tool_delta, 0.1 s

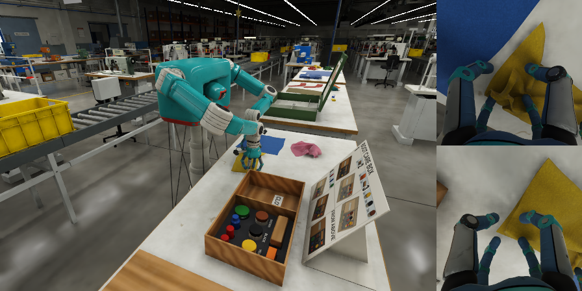R 163 592 964, 1 100 0, 44 0 90, 46, tips 0 -29 123, 29 0 123, 0 30 123, -29 0 123. L 183 594 1164, 1 100 1, 90 -1 -44, 65, tips 0 39 123, 39 0 123, 0 -39 123, -39 0 123. Base. Camera 616, 0 43 90, 100 1 0

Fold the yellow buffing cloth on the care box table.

R499499500500500500499t500500500i500500500m500500500r500500500 L503502500500500500499t500501500i500500500m500500500r499500500 B500500500
